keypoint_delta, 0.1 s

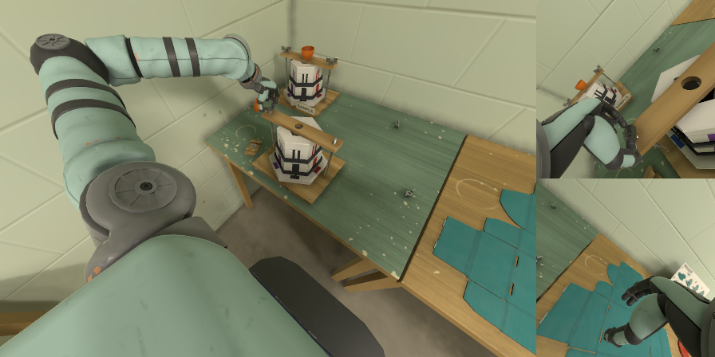R 475 371 64, 0 100 0, 88 0 47, 50, tips 13 8 105, 18 71 105, 4 71 106. L -28 357 517, -1 100 -6, -66 -5 -75, 12, tips 13 -22 91, 14 -54 92, 6 -38 53. Base. Head 42 50. Camera 561, -8 83 56, 100 10 0

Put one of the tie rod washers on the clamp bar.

R500500500496500498504500502t500500500i500500500m500500500 L500505500498499497504500504t500501500i500499500m500500500 B500500500
